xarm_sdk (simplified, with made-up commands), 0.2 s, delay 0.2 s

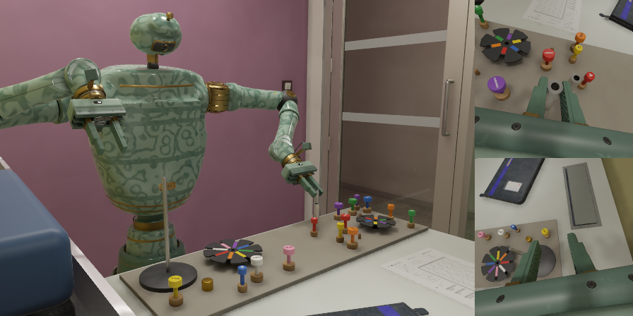R 493 -287 334, 70 5 -71, 9 -100 1, 40. L 467 371 118, 83 -1 -56, -2 -100 0, 19. Base. Camera 1327 -560 458, -80 58 -18, 59 81 -1
right.set_servo_cartesian([492.6, -287.2, 333.9, 179.1, -44.9, 5.6])
right.set_gripper_position(306)
left.set_servo_cartesian([467.1, 371.0, 118.5, -179.8, -56.1, -1.0])
left.set_gripper_position(150)
base.move(0.0, 0.0, 0.0)

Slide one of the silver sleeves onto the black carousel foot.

right.set_servo_cartesian([493.0, -287.4, 333.5, 179.1, -44.8, 5.6])
left.set_servo_cartesian([475.5, 288.7, 169.0, -179.6, -56.4, -8.1])
left.set_gripper_position(131)
base.move(0.0, -0.1, 0.0)
